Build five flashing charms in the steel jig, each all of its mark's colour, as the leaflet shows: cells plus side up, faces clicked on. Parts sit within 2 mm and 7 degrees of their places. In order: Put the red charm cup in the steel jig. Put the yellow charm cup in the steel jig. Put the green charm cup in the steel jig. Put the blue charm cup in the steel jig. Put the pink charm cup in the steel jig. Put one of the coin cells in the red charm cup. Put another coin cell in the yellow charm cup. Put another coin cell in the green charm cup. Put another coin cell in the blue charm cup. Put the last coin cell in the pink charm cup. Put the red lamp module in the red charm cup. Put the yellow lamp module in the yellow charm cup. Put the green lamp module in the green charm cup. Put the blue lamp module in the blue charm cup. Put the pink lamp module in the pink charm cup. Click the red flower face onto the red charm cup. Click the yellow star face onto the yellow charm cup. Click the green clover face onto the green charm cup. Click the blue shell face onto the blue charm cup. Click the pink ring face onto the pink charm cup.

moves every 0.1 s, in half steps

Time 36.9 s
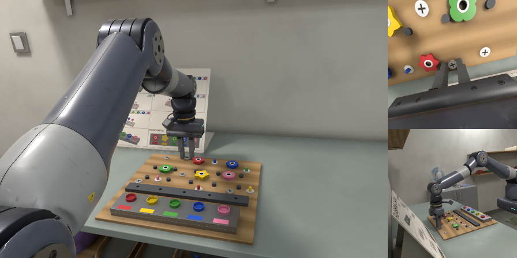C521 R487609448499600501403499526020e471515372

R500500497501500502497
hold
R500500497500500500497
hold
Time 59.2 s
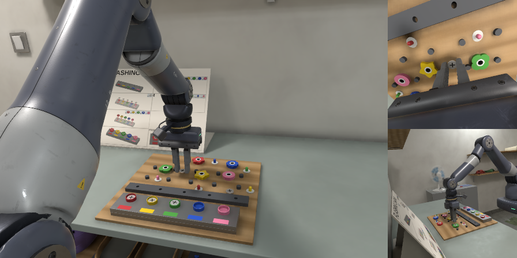C521 R484605422499600500404499526019e469493358

R504444476
R512448451
R517464424
R523480406
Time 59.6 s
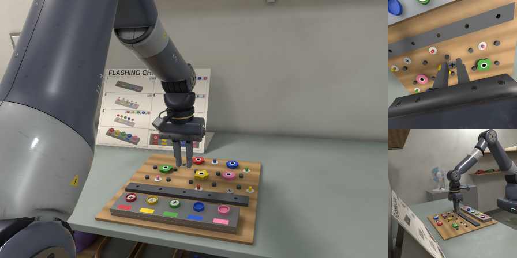C521 R487595410499600501404499527019e469483348

R525494402
R525500399
R524500400
R520502408
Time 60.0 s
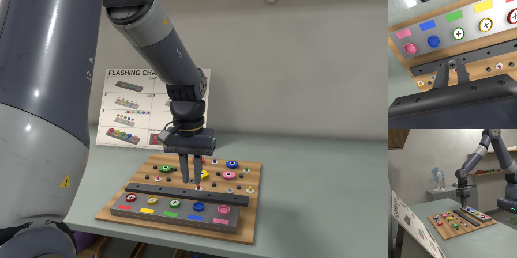C521 R493595389499600501404499527019e471475336

R519506417
R514514439
R509518461497500500500
R505512481
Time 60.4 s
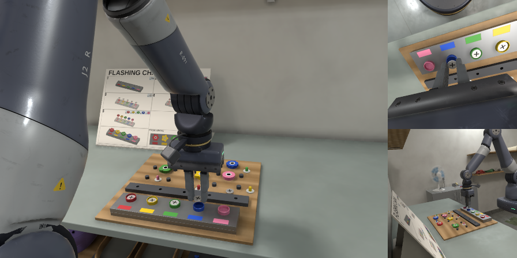C521 R495598377499600500404499527019e472472330

hold
hold
R500500500
hold
hold
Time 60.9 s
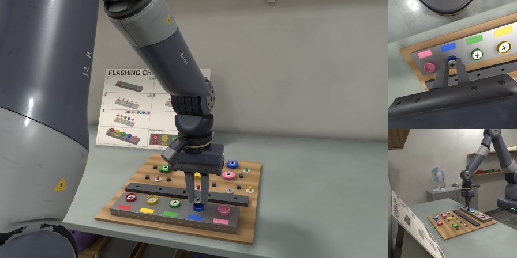C521 R495598377499600499404500527019e473472330

R500508500
R500514500
R500514500
R500510500
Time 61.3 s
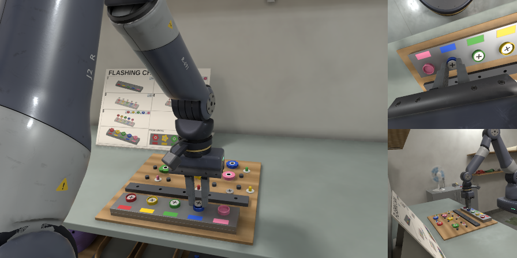C521 R495601377499600499404500527019e473473332

hold
hold
R500500497500500500510
hold
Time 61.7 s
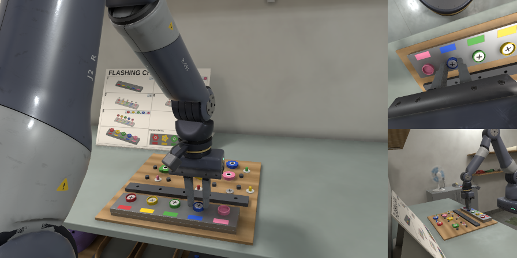C521 R495601377499600499404500527028e474474332

hold
hold
hold
hold
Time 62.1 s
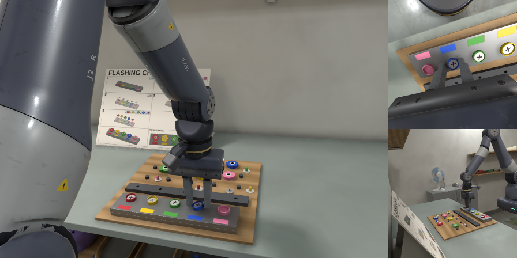C521 R495601377499600499404500527029e474474332

R504488505
R512480511
R526480525
R539486541
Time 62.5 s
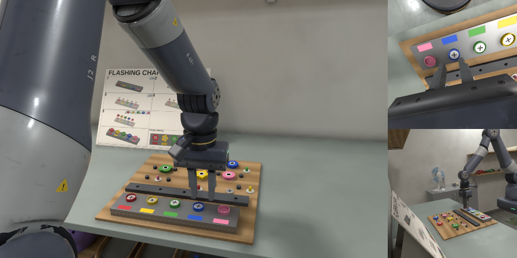C521 R498598380499600499404500527029e474474332

R551492556
R558498564503500500500
R556502562
R553508555
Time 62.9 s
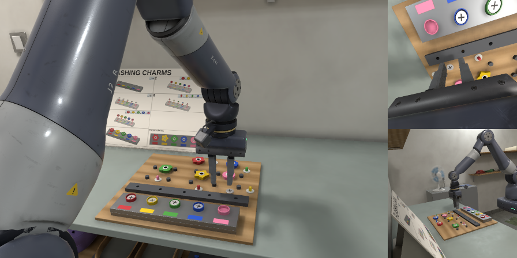C521 R511598395499600500404499527029e480480339

R536516538
R522522523
R509516511502502499500
hold
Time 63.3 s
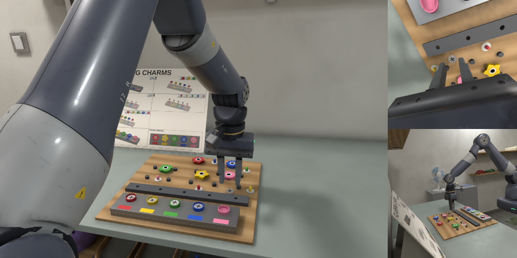C521 R515602399499600501404499527029e484485344

hold
hold
R500518497
R500536497
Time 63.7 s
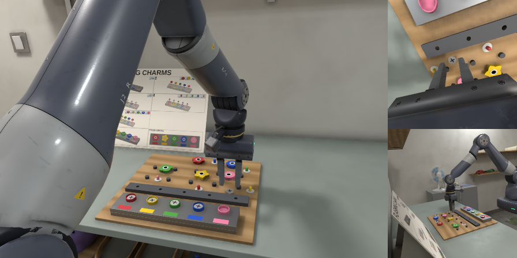C521 R515605399499600501404499527029e485486345

R500534497
R499520498
R499508498
hold
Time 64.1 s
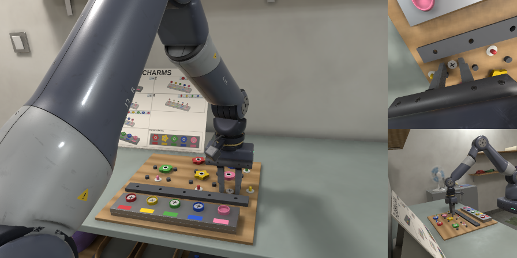C521 R515609399499600501404499527029e486489347

R500500497
hold
R500500497500500500497
hold
R499500498500500500497
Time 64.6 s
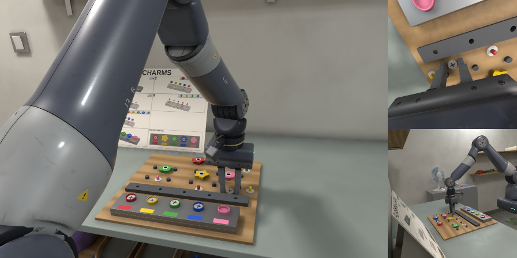C521 R515609399499600501404499527023e486489347

hold
R499500498500500500497
hold
R500500500500500500497
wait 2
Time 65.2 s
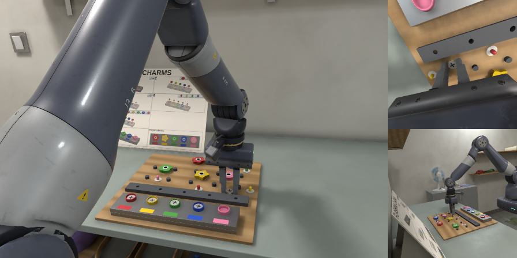C521 R515609399499600500404499527019e486489347

hold
R500486497
R499470496
R497450487
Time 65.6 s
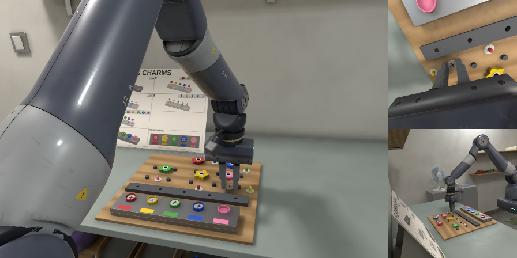C521 R515605399499600501404499527019e485487346

R494444474
R488454445
R480474418498500501500
R479490411
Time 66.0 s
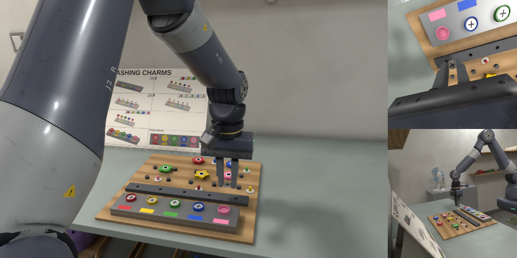C521 R512597386499600500404499527019e481478336

R478500417
R484508436
R489512455
R495508478
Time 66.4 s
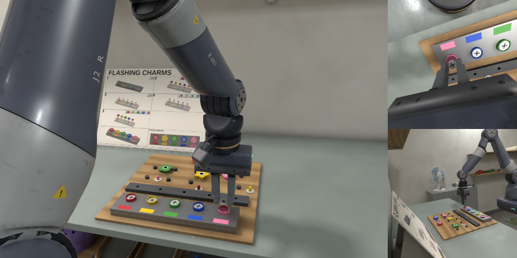C521 R509598374499600500404499527019e479473329

hold
hold
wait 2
R500508497
R500516497
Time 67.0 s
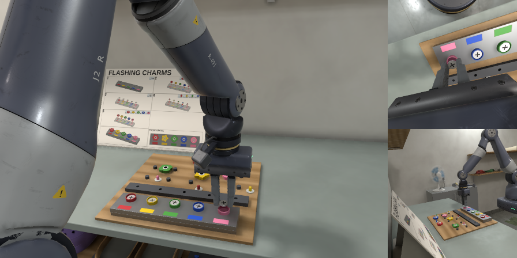C521 R509599373499600500404499527019e479474329

R500514500
R500508500
hold
hold
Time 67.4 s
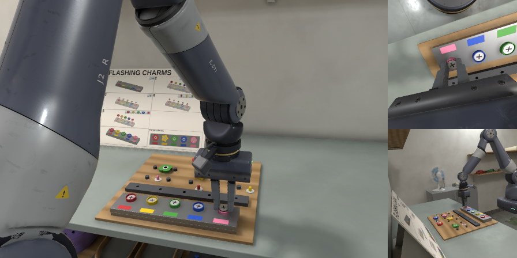C521 R509601373499600500404499527019e480475330

hold
R499500498500500500510
hold
hold
hold
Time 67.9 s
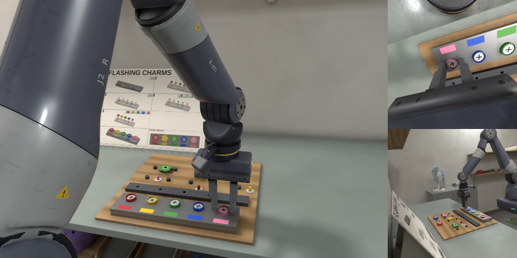C521 R509601373499600500404499527029e480475330

hold
hold
R497488505500500500497
R494478515
R484478534
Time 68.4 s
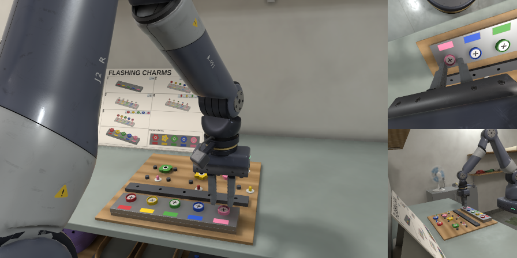C521 R508599375499600500404499528026e479474330

R475486554500500500497
R469494572
R464498582500500500497
R464500582
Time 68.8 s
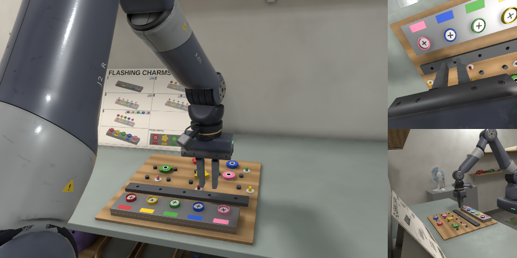C521 R501597392499600499404500527020e476477337

R466502575503500500497
R475510554
R482516535
R493512516
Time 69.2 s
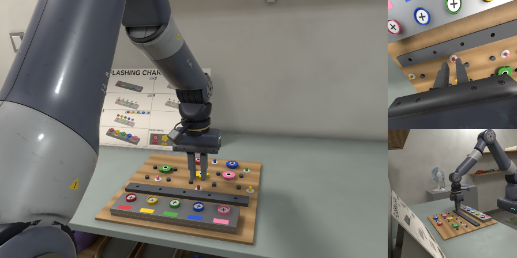C521 R496600402499600500404499527017e474482345

hold
hold
hold
R499518498
R499536498
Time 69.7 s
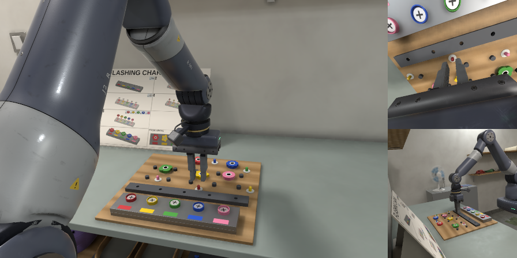C521 R496602403499600501404499527017e474483346

R499536498
R502520499
R502508499
hold
